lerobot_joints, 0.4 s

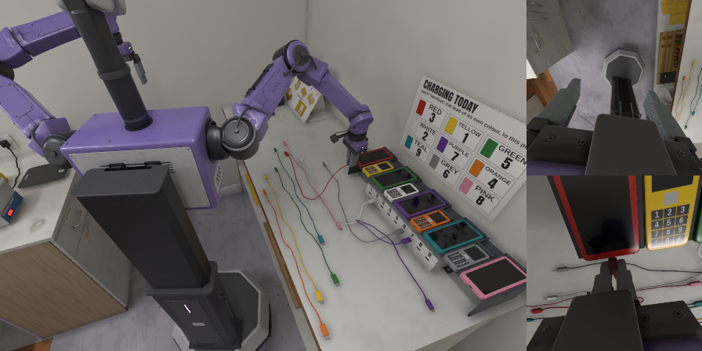R joints 124 27 -52 91 59 -51 -3, 316 -641 113, 0 1 -100, -95 -32 0, 11. L joints 156 43 60 107 97 121 -167, 387 175 488, 0 0 -100, 0 -100 0, 94. Torso joints 832. Base. Camera -519 -354 828, 73 7 -67, 2 -100 -9
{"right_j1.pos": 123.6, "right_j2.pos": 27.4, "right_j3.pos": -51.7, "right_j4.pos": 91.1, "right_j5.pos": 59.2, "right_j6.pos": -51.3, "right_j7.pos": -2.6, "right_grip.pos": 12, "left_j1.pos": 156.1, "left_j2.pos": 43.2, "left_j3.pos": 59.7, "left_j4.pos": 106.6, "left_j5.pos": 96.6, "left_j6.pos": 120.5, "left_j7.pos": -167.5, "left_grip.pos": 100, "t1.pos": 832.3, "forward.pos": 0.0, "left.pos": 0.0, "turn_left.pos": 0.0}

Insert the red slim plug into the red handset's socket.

{"right_j1.pos": 122.8, "right_j2.pos": 28.3, "right_j3.pos": -51.6, "right_j4.pos": 89.1, "right_j5.pos": 59.0, "right_j6.pos": -51.4, "right_j7.pos": -2.0, "right_grip.pos": 0, "left_j1.pos": 155.8, "left_j2.pos": 42.7, "left_j3.pos": 59.8, "left_j4.pos": 106.3, "left_j5.pos": 96.7, "left_j6.pos": 120.4, "left_j7.pos": -167.3, "left_grip.pos": 100, "t1.pos": 832.3, "forward.pos": 0.1, "left.pos": 0.0, "turn_left.pos": 0.0}
